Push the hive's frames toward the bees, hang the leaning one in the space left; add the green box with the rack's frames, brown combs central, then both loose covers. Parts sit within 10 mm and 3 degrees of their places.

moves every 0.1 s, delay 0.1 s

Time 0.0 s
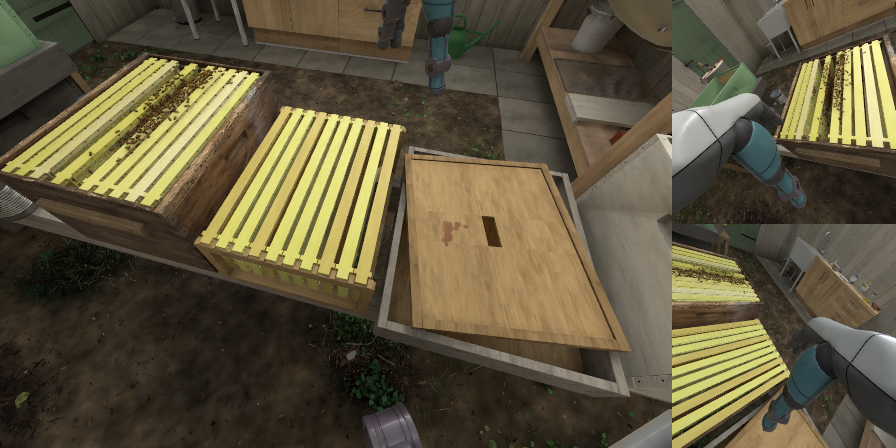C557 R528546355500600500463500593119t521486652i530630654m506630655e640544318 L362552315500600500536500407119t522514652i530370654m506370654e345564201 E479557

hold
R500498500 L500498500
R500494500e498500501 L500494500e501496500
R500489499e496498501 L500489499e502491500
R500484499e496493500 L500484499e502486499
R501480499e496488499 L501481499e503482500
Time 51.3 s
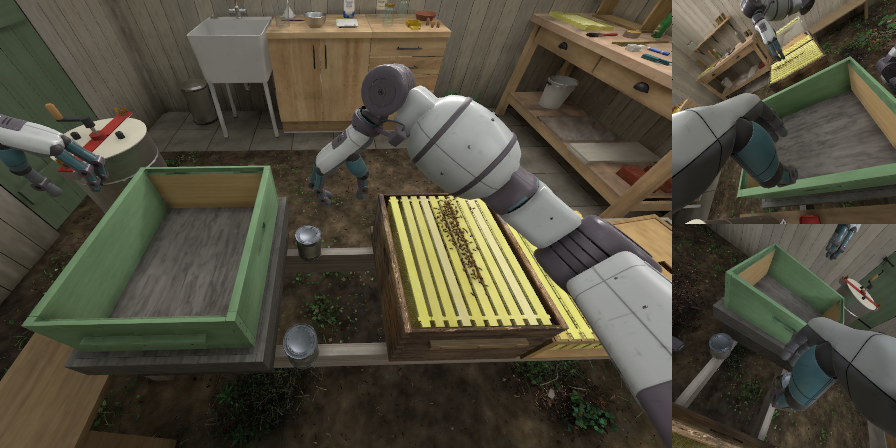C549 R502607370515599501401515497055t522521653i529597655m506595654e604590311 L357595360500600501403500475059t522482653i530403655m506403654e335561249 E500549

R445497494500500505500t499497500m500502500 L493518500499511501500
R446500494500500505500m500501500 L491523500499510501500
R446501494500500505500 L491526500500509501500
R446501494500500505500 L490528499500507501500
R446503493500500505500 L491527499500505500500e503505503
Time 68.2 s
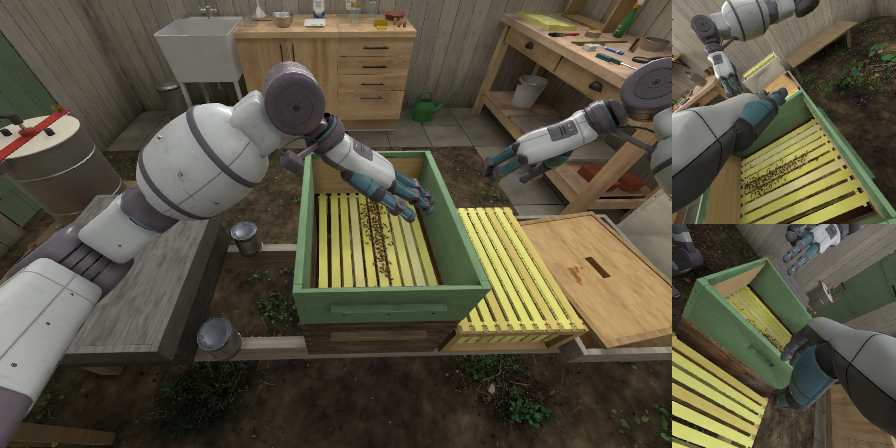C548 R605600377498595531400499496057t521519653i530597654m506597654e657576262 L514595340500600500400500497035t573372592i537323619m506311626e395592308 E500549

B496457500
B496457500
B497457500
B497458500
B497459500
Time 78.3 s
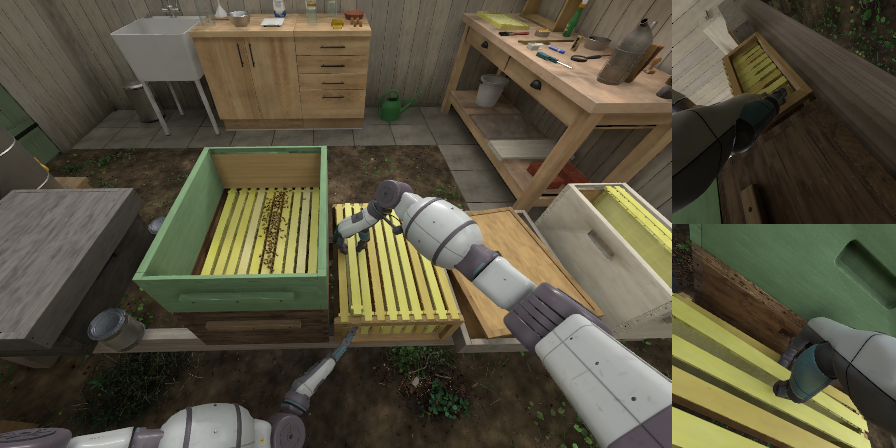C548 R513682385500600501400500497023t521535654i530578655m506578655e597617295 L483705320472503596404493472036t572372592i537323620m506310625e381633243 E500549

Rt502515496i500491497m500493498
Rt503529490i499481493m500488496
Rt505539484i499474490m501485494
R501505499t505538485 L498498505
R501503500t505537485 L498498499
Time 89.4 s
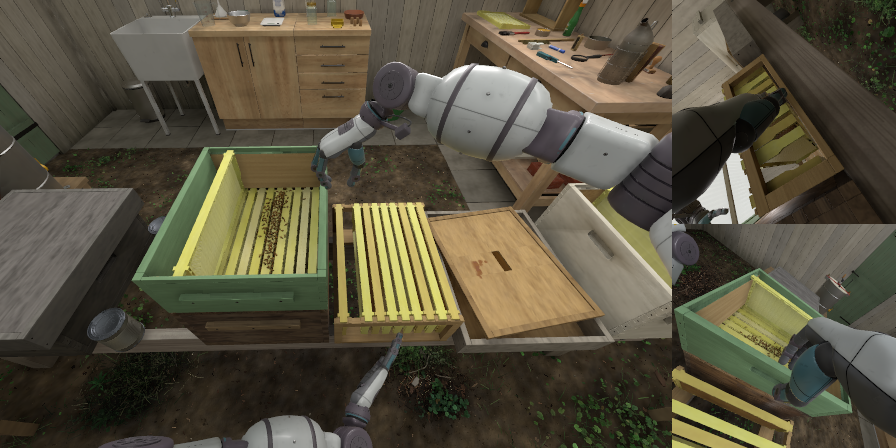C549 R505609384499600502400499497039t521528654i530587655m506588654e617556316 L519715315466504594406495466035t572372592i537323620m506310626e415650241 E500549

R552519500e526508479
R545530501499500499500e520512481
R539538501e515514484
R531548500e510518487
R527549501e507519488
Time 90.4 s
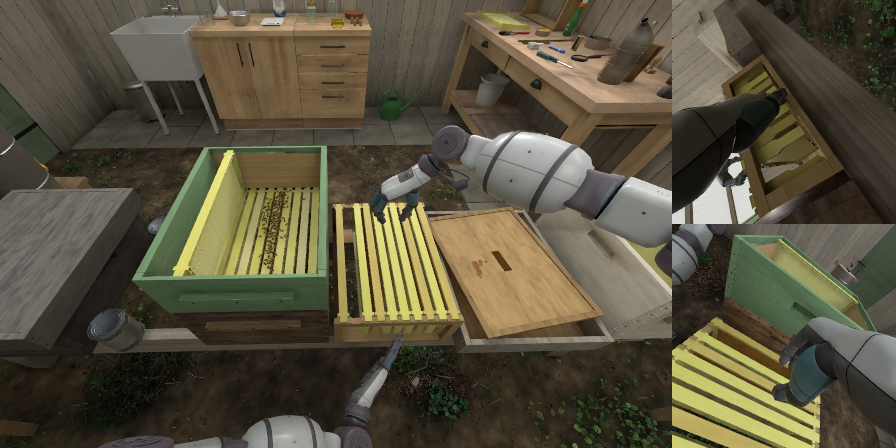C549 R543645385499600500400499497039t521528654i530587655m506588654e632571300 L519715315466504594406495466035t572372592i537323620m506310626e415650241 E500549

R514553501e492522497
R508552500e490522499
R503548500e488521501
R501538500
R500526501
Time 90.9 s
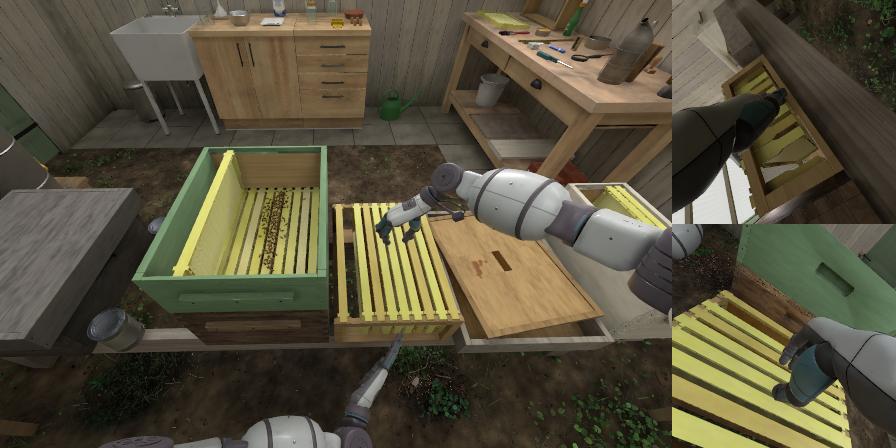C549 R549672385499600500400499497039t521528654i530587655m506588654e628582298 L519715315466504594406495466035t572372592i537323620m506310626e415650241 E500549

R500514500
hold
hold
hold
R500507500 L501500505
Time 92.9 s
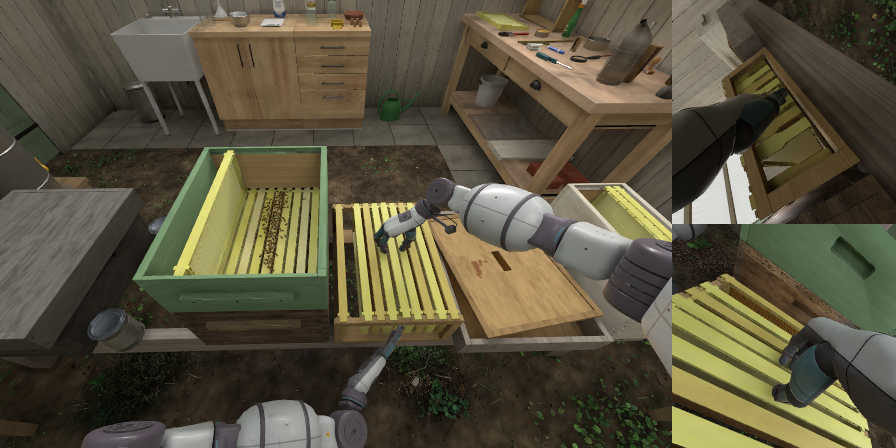C548 R549682386500600501400500498039t521528653i530587654m505587654e624588300 L518709323471504596405493471037t572372592i537323620m512307622e411647247 E500549

L499487505m493508510
L499490506m492509510
L499493507m491510510
Ri501502501 L499496507m490510510
Lm490509509
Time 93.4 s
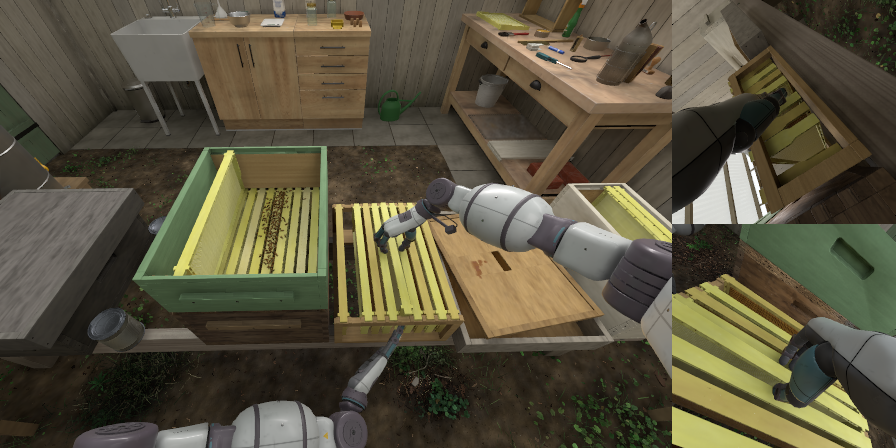C548 R549682386499600501400499498037t521530653i530587654m505587654e624588299 L519705322471504596404493472036t572372592i537323620m509309625e409647246 E500549

hold
R501513498t500502500 Lm493509509
Rt500501501
Ri500500501m500498500
R501512498t500503500i500496500m500495500 Lm495509509
R501511498t500504500i500495500 Lm496509509
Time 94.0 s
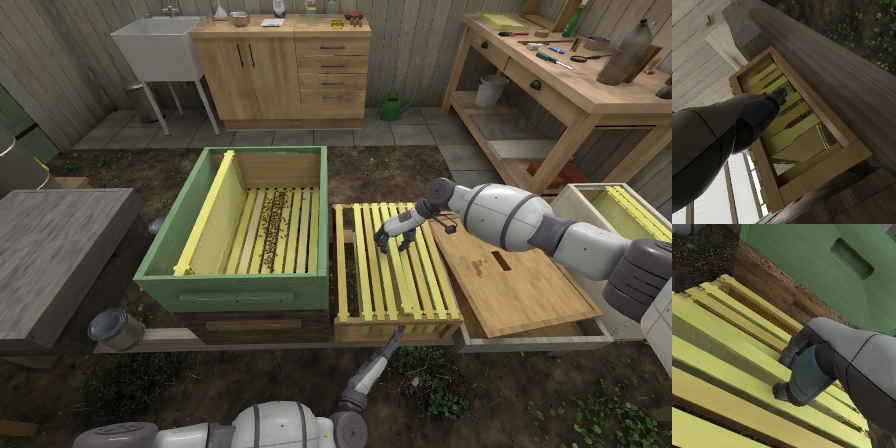C548 R549682386499600501400499498035t521531653i530586655m505586654e624589300 L519705322472503596404493472036t572372592i537323620m504310625e409646246 E500549

R502510498t500505500i500494500m500495500 Lm496509510
R502509499500499500500m500495500
R502508499t500506500i500493500m500495500 Lm497510510
R502507499t500506499i500493499m500495500
Rt500506500i500493500m501500500 Lm497510510
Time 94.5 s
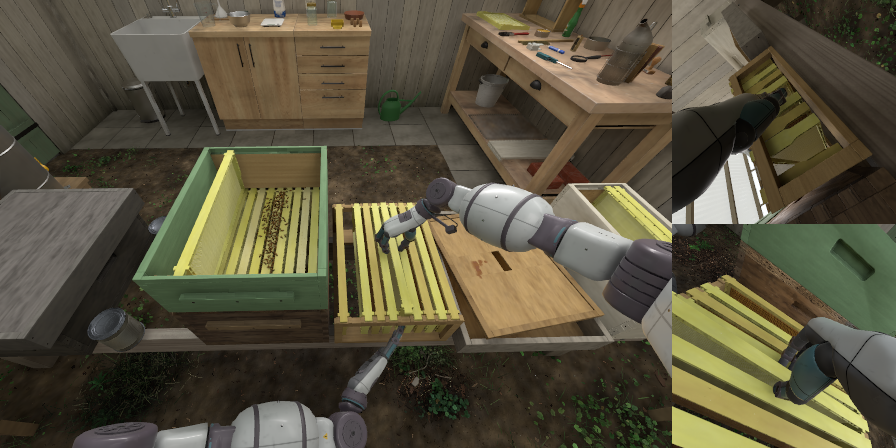C548 R549682386499600501400499497026t521533654i530580655m505579655e624588299 L519705321472503596404493472035t572372592i537323620m505310625e408646246 E500549

Rt501506500i500498500e499499501
R501506500t501507500
Rt501509499
R500506499t501509498i500492498m500497499
Rt502522493i500482494m500492497 Lm495509510
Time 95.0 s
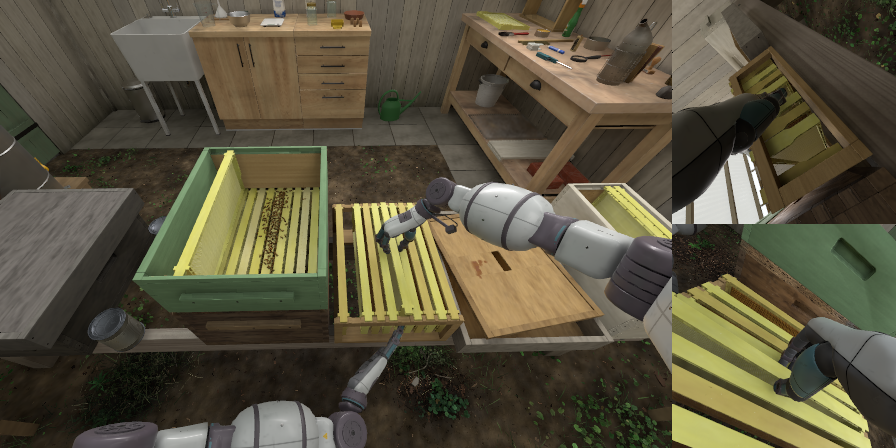C548 R549682386500600501400500497022t521537654i530579656m506580655e624587300 L519705321472503596404493472035t572372592i537323620m507311626e408646246 E500549

Rt504535486i499473490m500487495 L498498507
R500504499t505539483i499472488m500487494 L498498502
R500501499t505539484i499471489 L499499495
R500497499m501487495 L500500485
R501492499502500501500 L503501477m497508507e509507485
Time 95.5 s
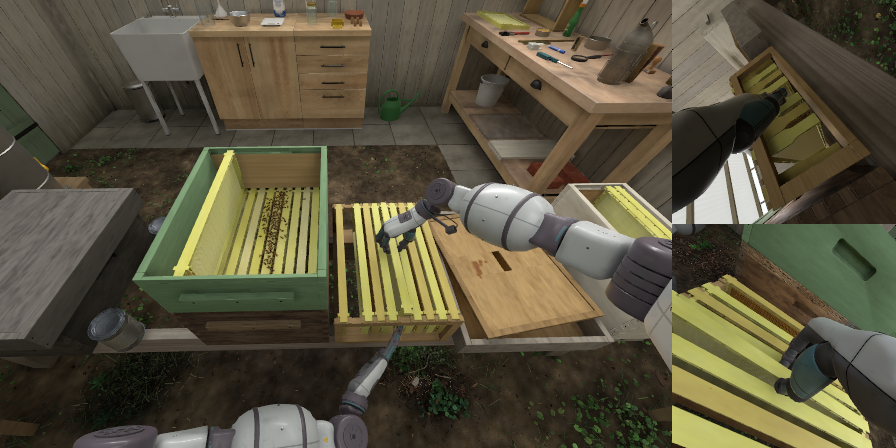C549 R549682385500600501400500497019t520538653i527577655m505578654e625587299 L518705319470503595405493470033t572372592i537323620m504314630e409647244 E500549

R501484498505500500500i503472488 L515505475m500501500e519510487
R500477497507500500500 L530510479m503493493e531512490
R500468497505500500500 L542514487m504491491e543513494
R500460499 L546515495e548511498
R500450501 L544514500
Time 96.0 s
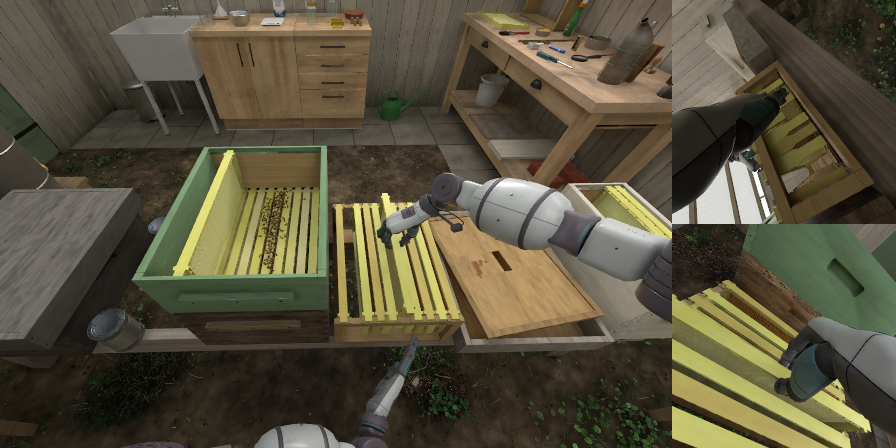C549 R549672384500600508400500497019t520538654i529577655m506577654e631583296 L531709310466503594406495466034t572372592i537323620m505312628e420651239 E500549

R499447500e513476499 L538513501
R499443500e512475499 L526510507
R496443499e510475501 L515508513
R492443500e507476503 L506505516
R486446500e503478505 L502504512
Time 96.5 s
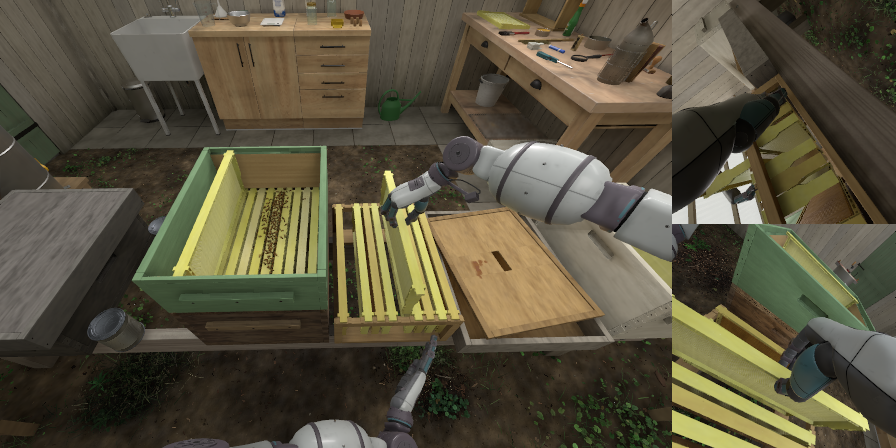C549 R548644384500600508400500497019t520538654i529576655m506578654e637571295 L545714314466503594406495466035t572372592i537323620m506311626e439654240 E500549

R482446501e499479508
R478447501e496480510
R475449500e494481512 L500501499
R474448500e493480513
R474449500e491481513
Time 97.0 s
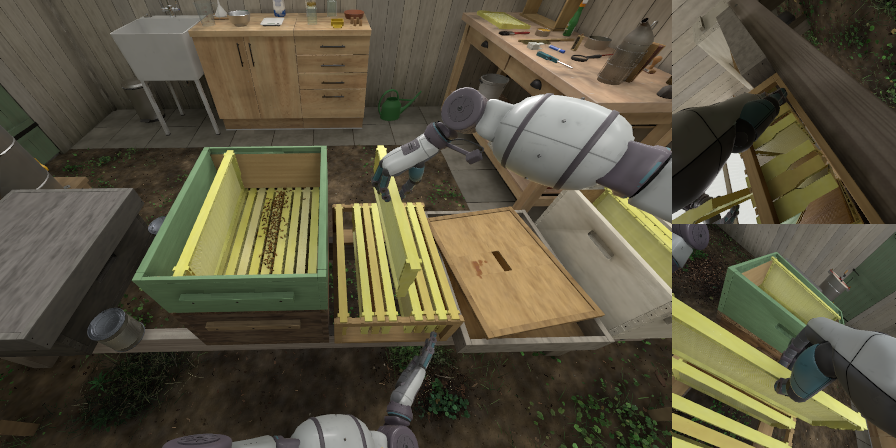C549 R538617384500600508400500497019t520538654i529576655m506578654e637560299 L546715316466503594406495466035t572372592i537323620m506311626e440654242 E500549

R475449501e490479514
R475449501e489479514
R473451500e487480515
R469452500e483480517
R464456501e479480519
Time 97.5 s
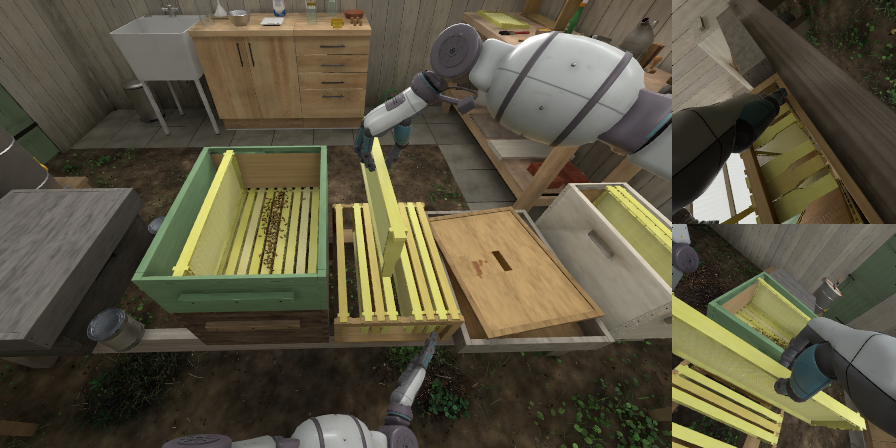C549 R525591384500600508400500497019t520538654i529576655m506578654e631550306 L546715316466503594406495466035t572372592i537323620m506311626e440654242 E500549

R458464500e474484521
R452471500e471486522
R447481500e468489522
R445489500e465492522
R444494500e463494521
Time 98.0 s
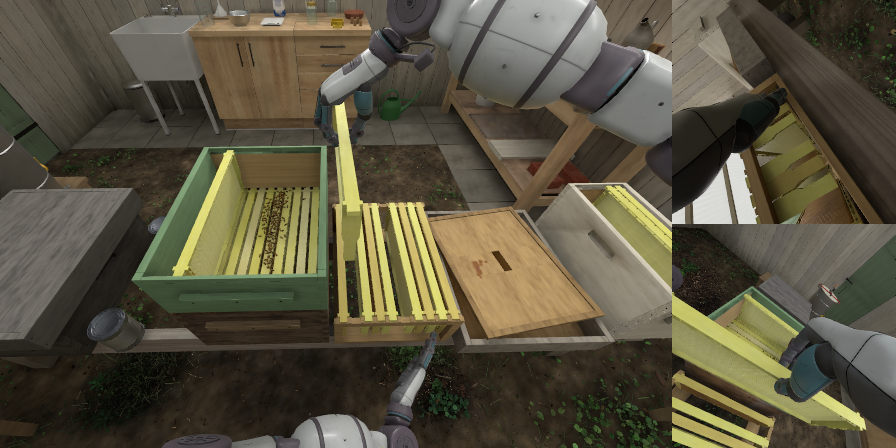C549 R501577384500600507400500497019t520538654i529576655m506578654e617542317 L546715316466503594406495466035t572372592i537323620m506311626e440654242 E500549

R444499499e462496520
R444502499e460498519
R444501499e460497517
R444500499e458497516
R444501499e455497515
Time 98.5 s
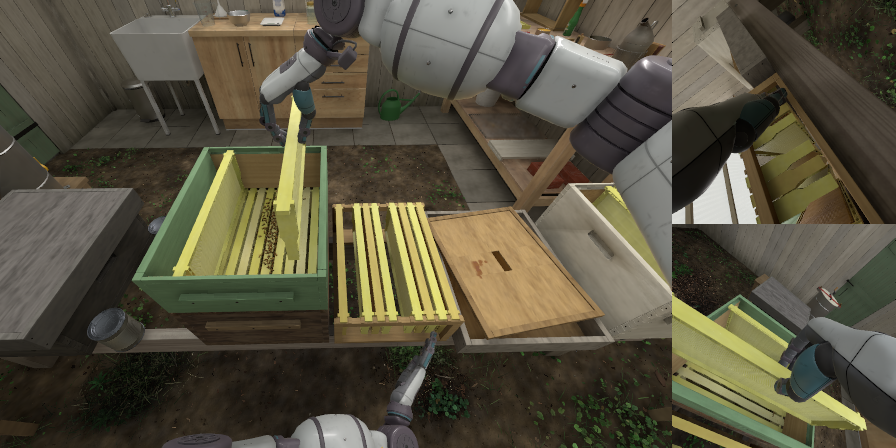C549 R472577384500600507400500497019t520538654i529576655m506578654e597539328 L546715316466503594406495466035t572372592i537323620m506311626e440654242 E500549

R443501499e454497513
R443500499501501501500e454496511
R445501499e452497510
R447501500e454497507
R453501500e458498505
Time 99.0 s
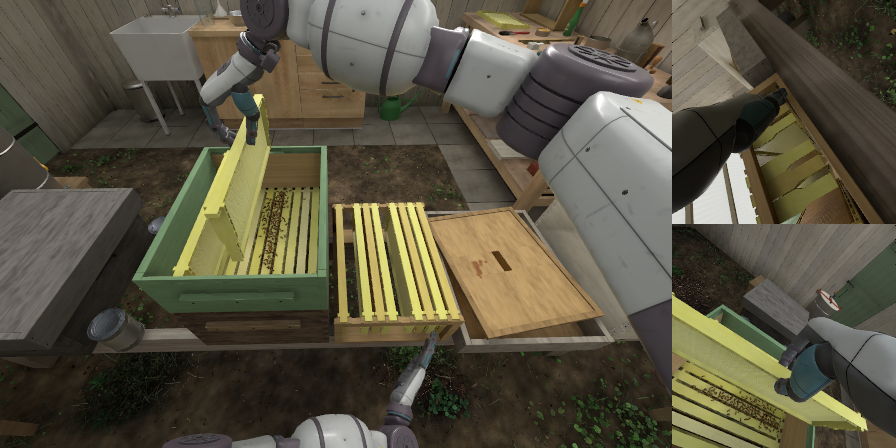C549 R443578383500600507400500497019t520538654i529576655m506578654e572538334 L546715316466503594406495466035t572372592i537323620m506311626e440654242 E500549

R460500500e464498503
R471499500e472499502
R480499499e481499501
R491499499e492499500 L500500500
R497499500
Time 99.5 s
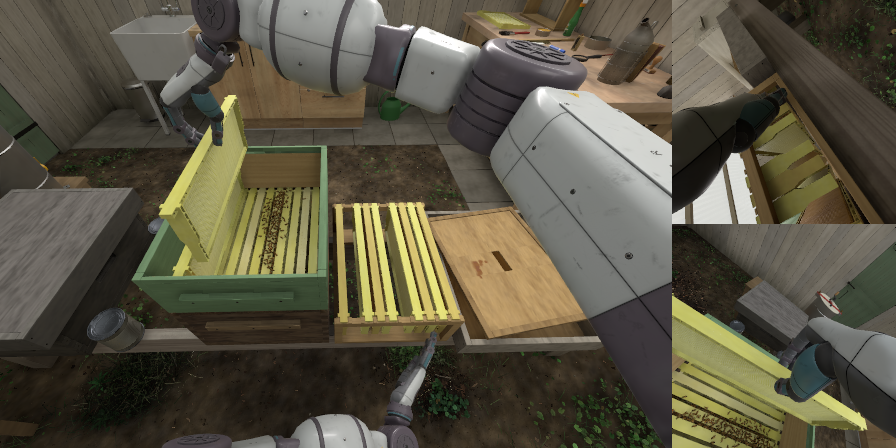C549 R427578383500600507400500497019t520538654i529576655m506578654e555537336 L546715316466504594406495466035t572372592i537323620m506311626e440654242 E500549

hold
hold
R500507499501500500500t507539484i500473489
R499515499502500499500
R498524499
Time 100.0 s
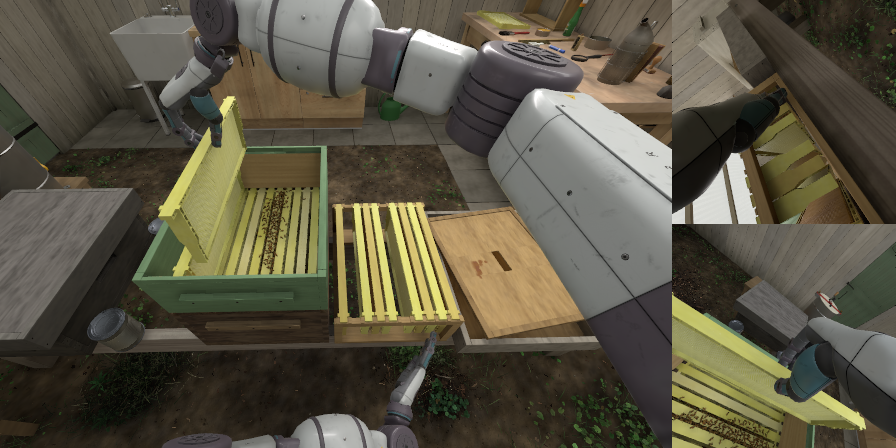C549 R426580383499600508400500497019t521538654i531576655m507578654e554537336 L546715316466504594406495466035t572372592i537323620m506311626e440654242 E500549

R497528499501501499500e498510500
R495537499e496515500
R494541499e493520500
R492546499e491525499
R490545499499500500500e489524498
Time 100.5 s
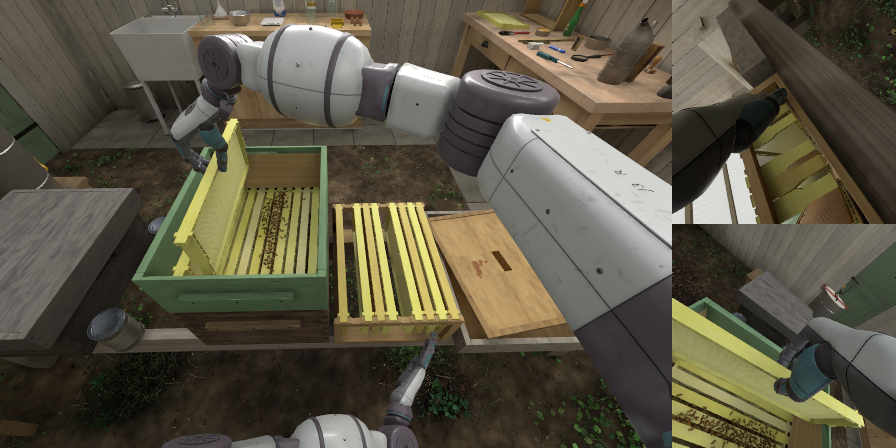C549 R424598383501600509400501498019t521538654i532576655m507578655e553545336 L546715316466504594406495466035t572372592i537323620m506311626e440654242 E500549

R487539498e485521497
R484531498e483517497
R483521498e481512498
R483518497e482510498
R482511499e482506498
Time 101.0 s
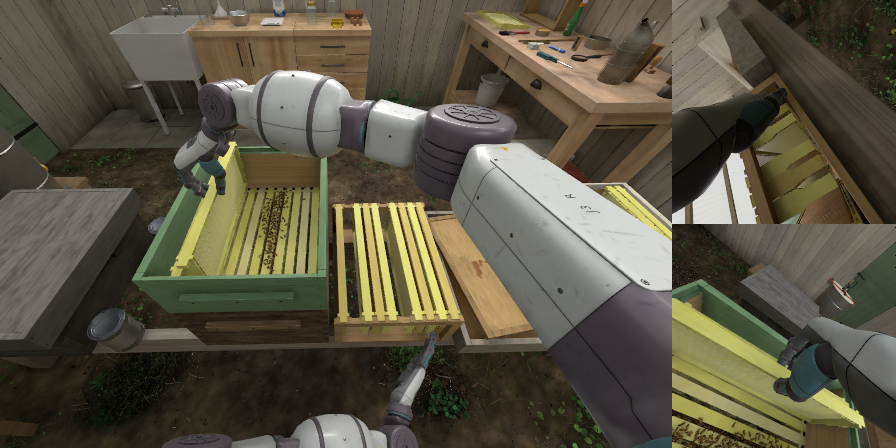C549 R417615382501600508400502498019t522538654i532576655m507578655e545555334 L546715316466504594406495466035t572372592i537323620m506311626e440654242 E500549

R481505500e481504497
R488503499e486501499
R498501499
R516504500
R529506501
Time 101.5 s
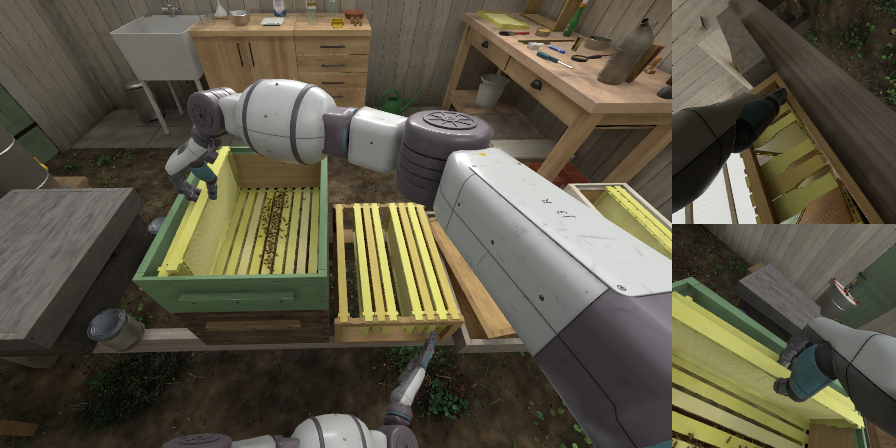C549 R412619382501600508400502498019t522538654i532576655m507578655e539557333 L546715316466504594406495466035t572372592i537323620m506311626e440654242 E500549

R524508503
R510507503
R499507500
R498506498501500500500
R500505498t507540483m500487494
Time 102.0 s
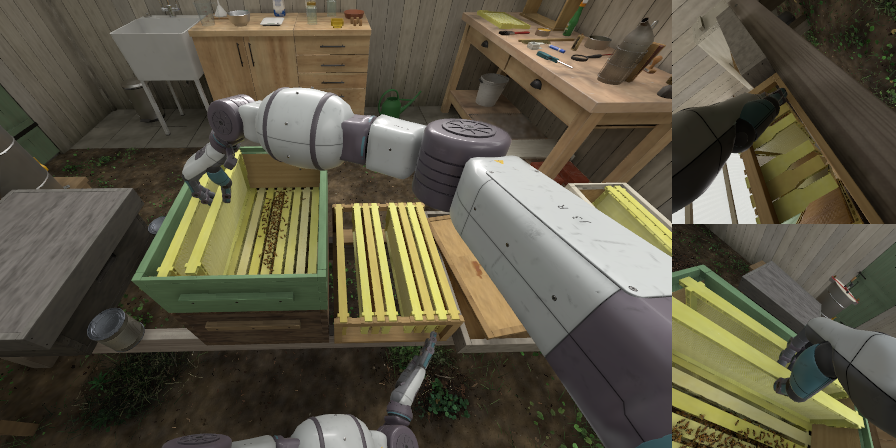C549 R419623382501600508400501498019t522538654i532576655m507578655e546560333 L546715316466504594406495466035t572372592i537323620m506311626e440654242 E500549

R502504500501500500500e501499500
R501503500e500498500
hold
hold
hold
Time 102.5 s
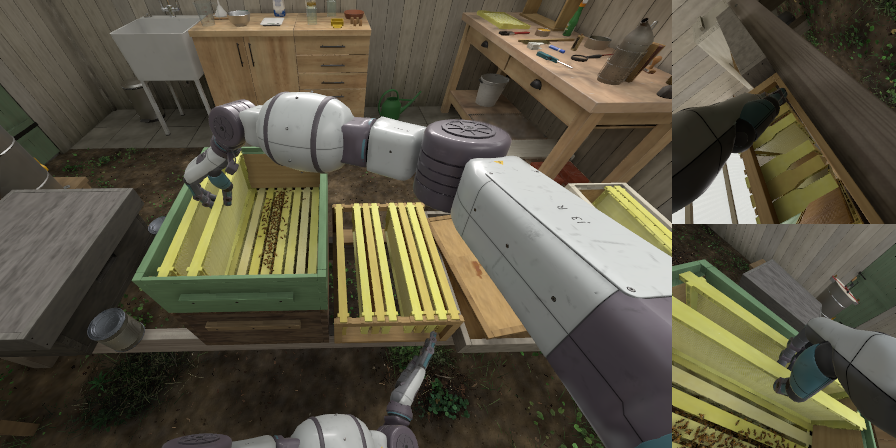C549 R419625382501600510400501498019t522538654i532576655m507577654e546560333 L546715316466504594406495466035t572372592i537323620m506311626e440654242 E500549

Rt504531489i497479492m500491496
Rt501511498i499493498m500497499
R501498500t500499500i501500500m500501500
R503498500i501500500
R504496500i501501500m500501500
R505492500t500500499
R503481500t500498499i500502499m500503499
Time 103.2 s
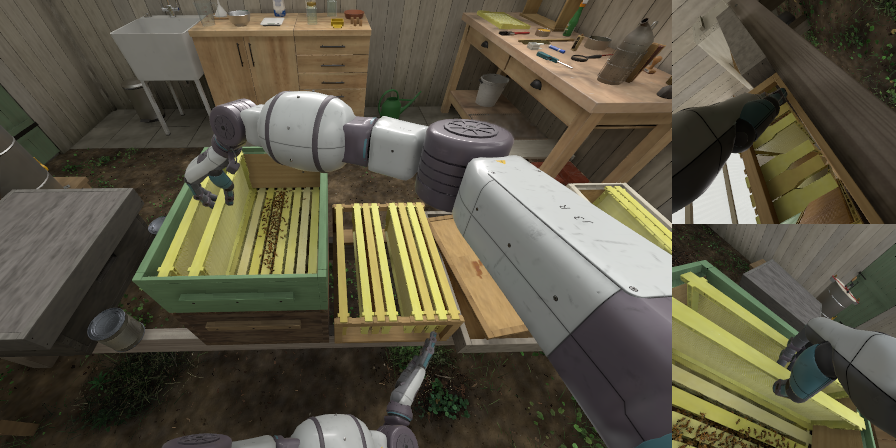C549 R420624382501600510400501498024t522535654i532578656m507579655e547560333 L546715316466504594406495466035t572372592i537323620m506311626e440654242 E500549

R504472500t500494499i499507499m500507499
R515468500t500493500i498510499m500510500e518481503
R531472500i498507500m499506501e532483503
R546482502499500500500m499501500e544491500
R554493501498500500500i499500500e549500497
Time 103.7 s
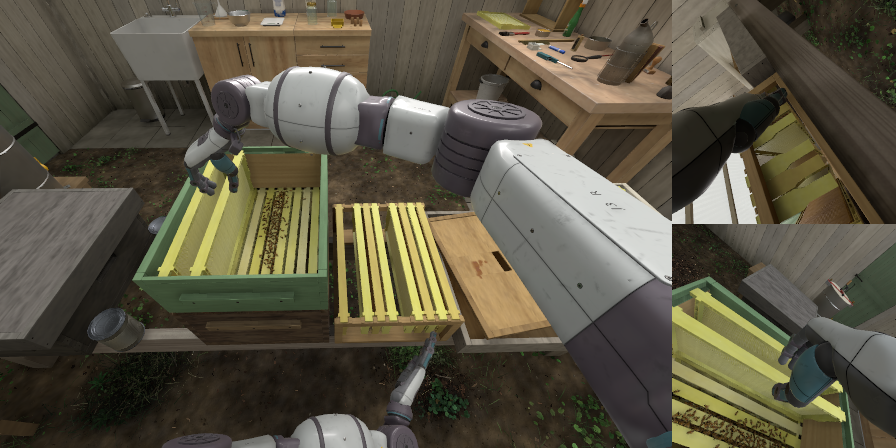C549 R426611383501599510400501498039t522529653i531588655m506589654e555553335 L546715316466504594406495466035t572372592i537323620m506311626e440654242 E500549

R557498502497500500500t499500500m500499500e551502494
R556500501i500499500e550503492
R556500501497499500500e548503490
R556500500e547503488
R557499501498500500500e546502486
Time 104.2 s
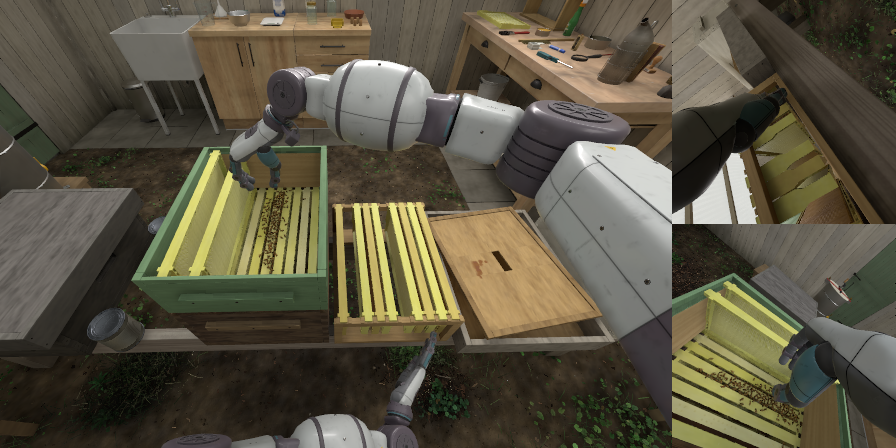C549 R454609383500600508400501498039t521528653i530587655m506588654e580553332 L546715316466504594406495466035t572372592i537323620m506311626e440654242 E500549

R557500501497500500500e544502485
R556499501e542502484
R556500501498500500500e540502483
R556499502498500500500e538501482
R556499502497500500500e536500481
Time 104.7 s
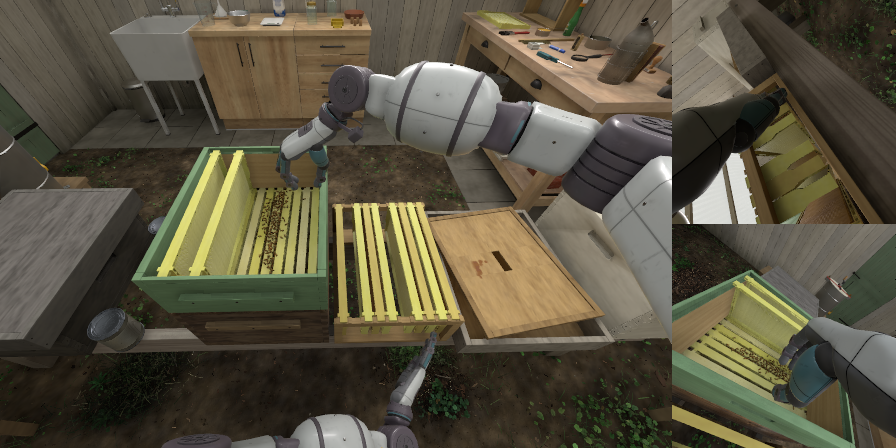C549 R483609383500600505400500498039t521528653i530587655m506588654e603554324 L546715316466504594406495466035t572372592i537323620m506311626e440654242 E500549

R556500501e534501481
R556500501498500500500e533500480
R555503501498500500500e532500479
R555506501498500500500
R553514501
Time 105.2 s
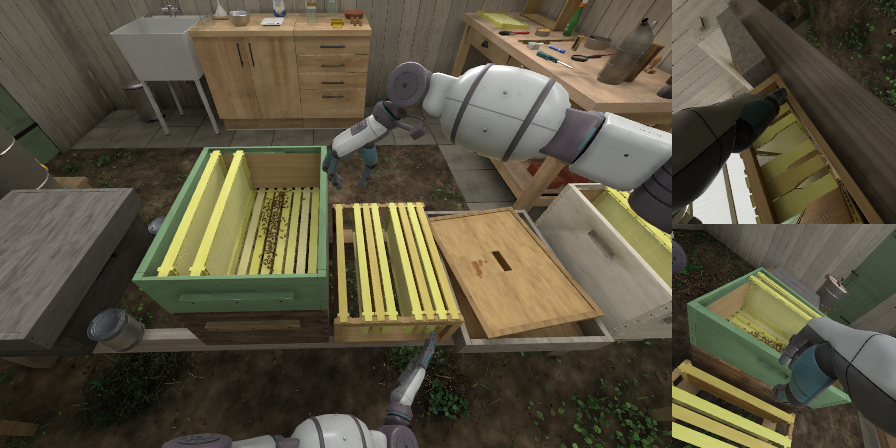C549 R512609384499600502400499497039t521528653i530587655m506588654e622555313 L546715316466504594406495466035t572372592i537323620m506311626e440654242 E500549

R551521501
R547529501499499499500e519509482
R543533501e516509484
R541537502e513511485
R541539501e512514484
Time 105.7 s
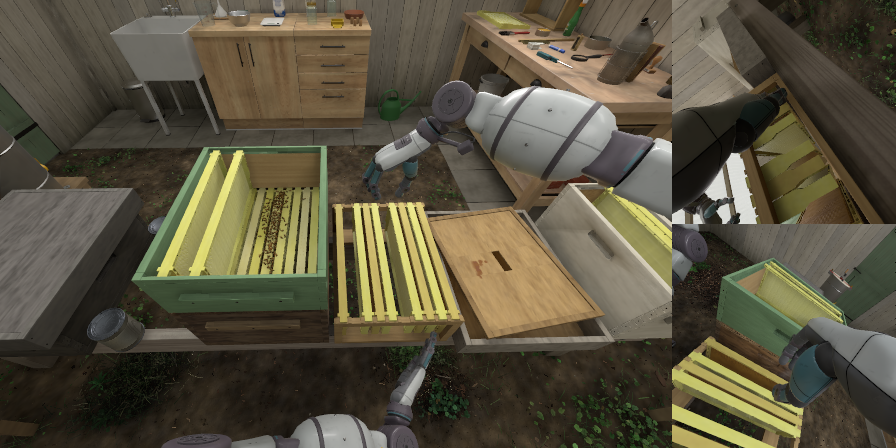C549 R537620385499600501400499497039t521528653i530587655m506588654e633559303 L546715316466504594406495466035t572372592i537323620m506311626e440654242 E500549

R540539501e510514485
R540539501e509513486
R540538501e508513488
R540538501e506514489
R539540501e504514490
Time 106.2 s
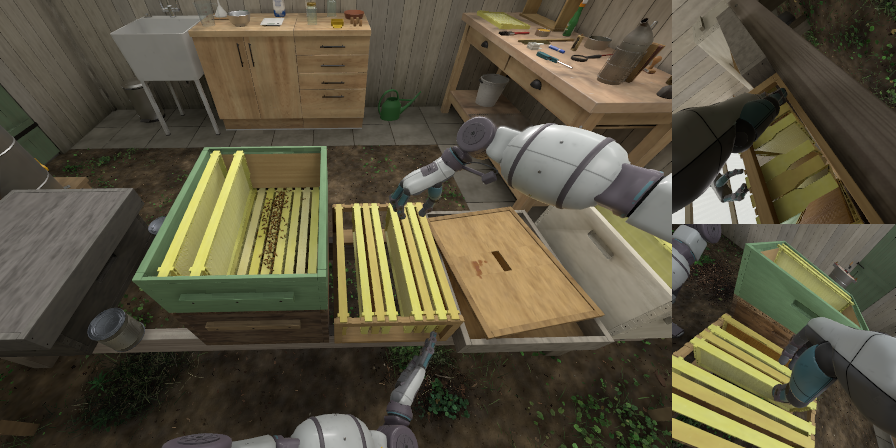C549 R558640386499600500400499497039t521528653i530587655m506588654e639566296 L546715316466504594406495466035t572372592i537323620m506311626e440654242 E500549

R537540501e502513492
R530546500e498516495
R523549500e494519498
R512549501e489521502
R506545501e488520503
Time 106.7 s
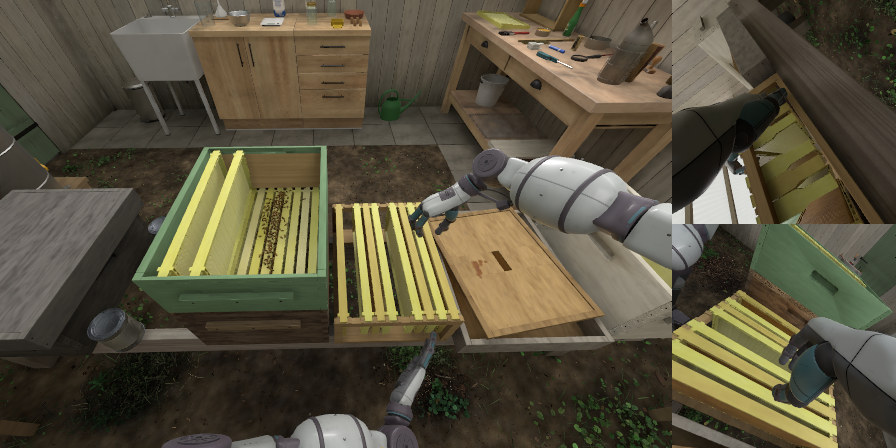C549 R575662386499600500400499497039t521528653i530587655m506588654e638575292 L546715316466504594406495466035t572372592i537323620m506311626e440654242 E500549

R501536500e489517503
R500526500e492512502
R500513500
hold
hold
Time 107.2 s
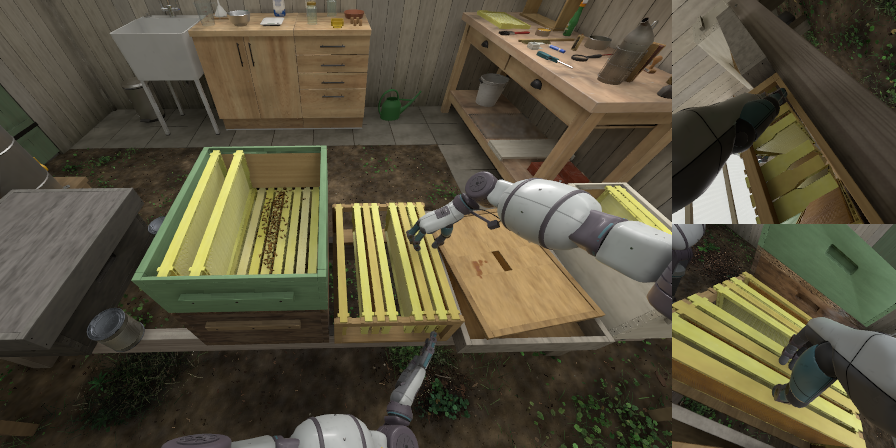C549 R576679386499600500400499497039t521528653i530587655m506588654e634582293 L546715316466504594406495466035t572372592i537323620m506311626e440654242 E500549

R500500500
R500502500
R499508501 L501500505
R498514502500501500500 L502500509
R498516502 L502499513
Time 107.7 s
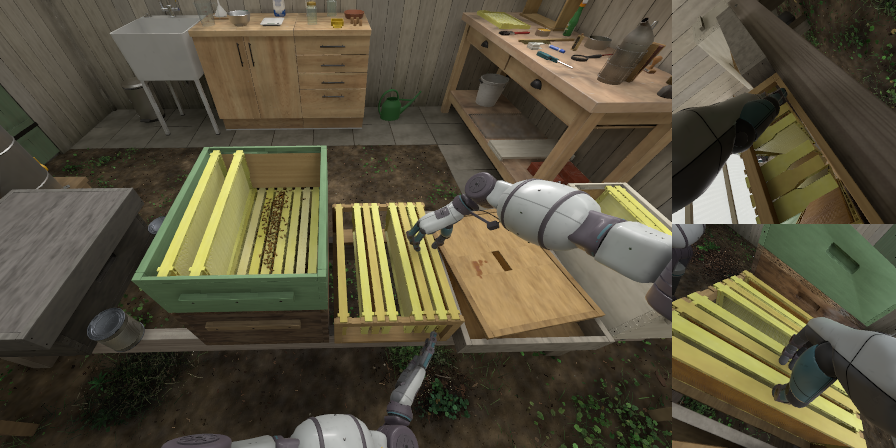C549 R576680386500600501400500497039t521528653i530587655m506588654e633583294 L546715317466504594406495466035t572372592i537323620m506311626e440654242 E500549

R500513501 L500500512
R500513499 L498500512
R500514498t499501500i499501500 L497501512
L497500513
R501514497 L497500513
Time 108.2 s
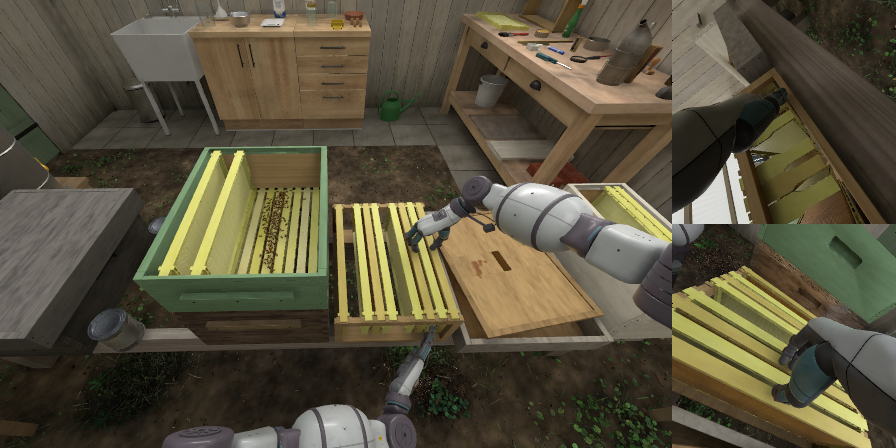C548 R576682388500600501400500498039t521528653i530586654m506587654e631585295 L546715322467503594406495467036t572372592i537323620m506309624e441653246 E500549

Ri500502501 L498498511
Ri500503501 L499496509
Rt501502500 L500492508
L500489507m499505506
Ri500504501 L500486506m496505507
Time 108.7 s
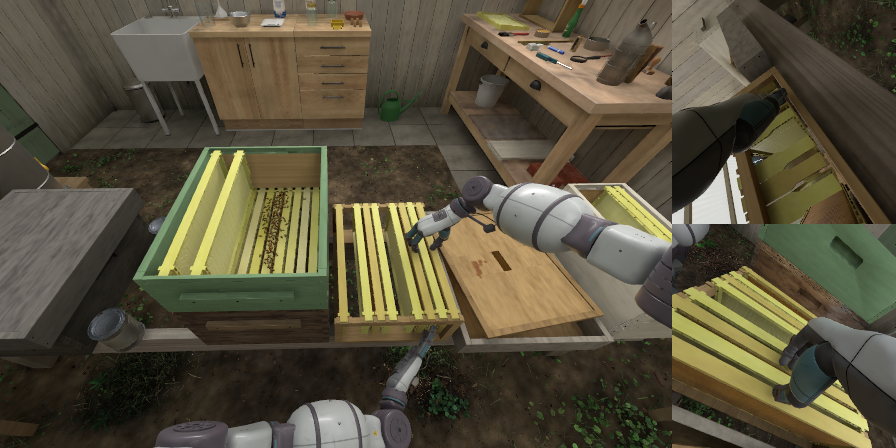C548 R576682387500600501400500498038t520528653i529585654m506587654e632585295 L545713324470503595405494470037t572372592i537323620m509307621e438653247 E500549

L500484506m495506507e502499500
Rt502502500i501504501 L500484505m494507509e502499501
L500486505m493507509
Ri501505501 L500489505m492508510
L500490505m492509510
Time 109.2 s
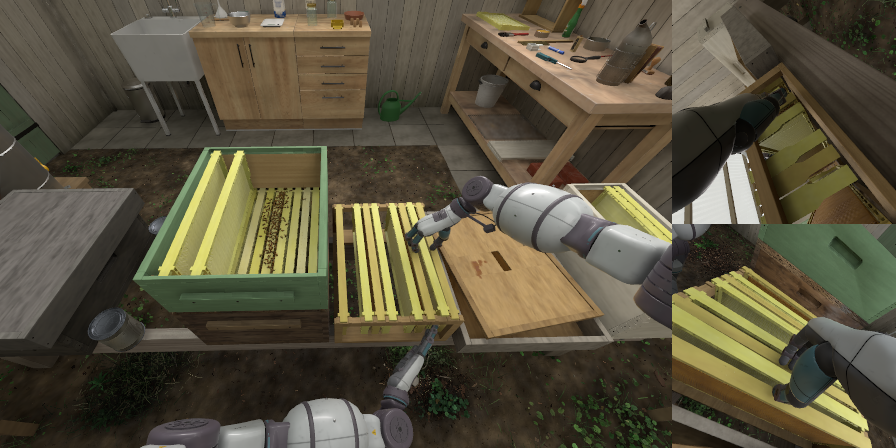C548 R576683388500600501400500498038t521528653i530586654m506587654e632585295 L545707323471504596405493471037t572372592i537323620m513307622e434652248 E500549

L500492506m491509510
Lm490509509
Rt502502501 Lm489508509
Ri499504502 Lm490509509
hold
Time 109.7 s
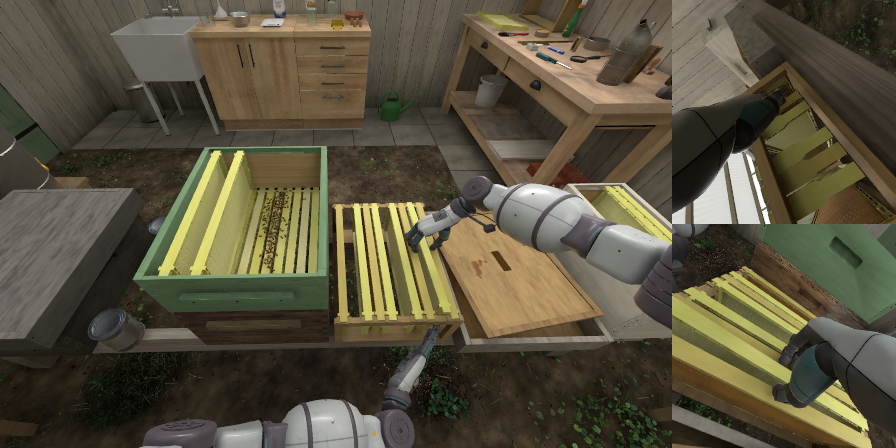C548 R576683388500600501400500498039t521529653i530588654m506587654e632585295 L546705323471503596404493472036t572372592i537323620m507309624e433652248 E500549

Ri499503501 L499499509
Lm495509509
Rt503502500 Lm496509510
hold
hold
Lm497510510
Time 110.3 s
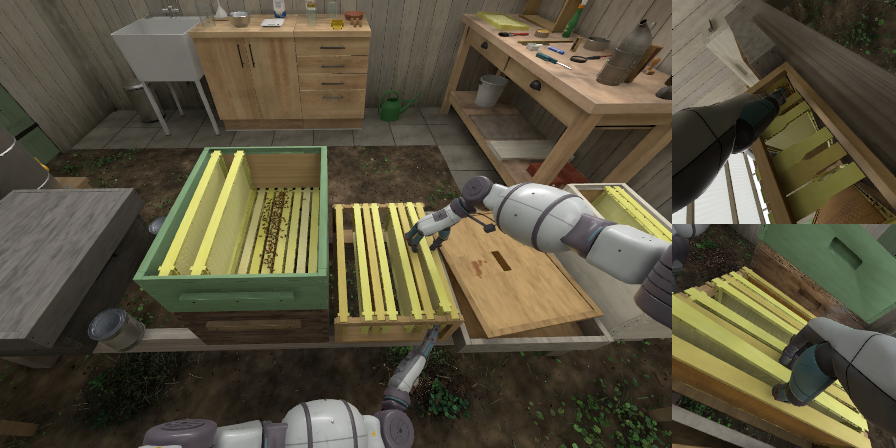C548 R576682388500600501400500498039t521529654i529588655m506587654e632585295 L546705323472503596404493472036t572372592i537323620m505310625e433652248 E500549

R500515498t503501499i501502500 Lm497510510
Lm497510510
Ri501501500
Lm497509510
hold
Rt502502500
Ri500501501
Rt501502500i500499500m500497500
R500513498t500504500i500496500m500495500 Lm495509509
R500512498m500495500
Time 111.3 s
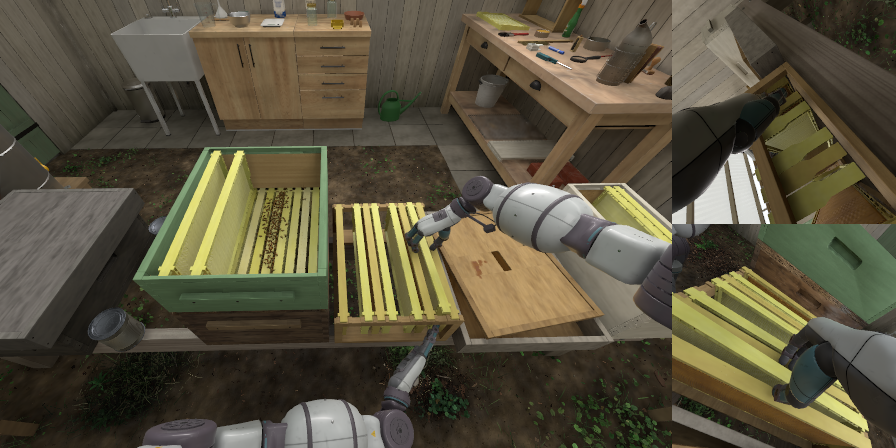C548 R576683388499600501400499498038t521528653i530587654m506586654e631585295 L546705323472503596404493472036t572372592i537323620m507310625e433652248 E500549

R500510498m500495500 Lm495510509
R501509498i500496500m500495500 Lm495510510
R501508498t501505500m500495500 Lm495510510
Rt501505500i500496500m500495500
R500507499t501505500i500496500m500500499
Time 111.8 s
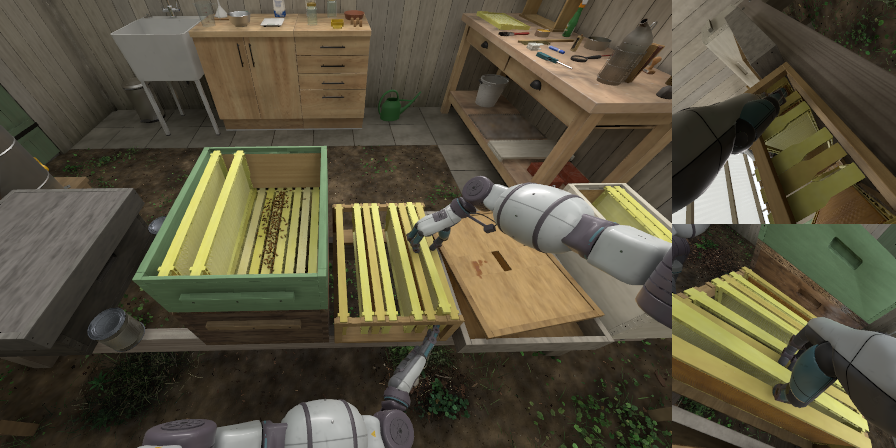C548 R576682387500600501400500498031t520530653i530583654m506579655e632585294 L546705322472503596404493472035t572372592i537323620m507310625e433652248 E500549

Rt501506500i500496500m500500499
Rt501506500i500495500 Lm494510511
R501507499t501506500i500495500
Rt501507500i500495500m500500501
Rt501507500i499500500
